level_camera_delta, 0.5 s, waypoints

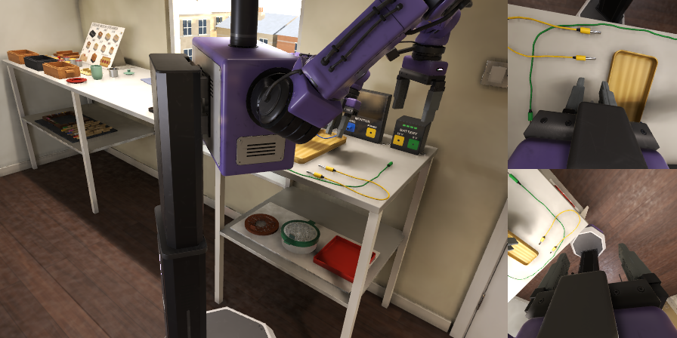R 402 243 852, 0 100 0, 32 0 -95, 94. L 299 422 1159, -26 93 -28, -74 0 67, 30. Base. Camera 537, 2 45 89, 100 -5 0

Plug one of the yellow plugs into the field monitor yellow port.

R500500500 L473514448500582500500 B500500500
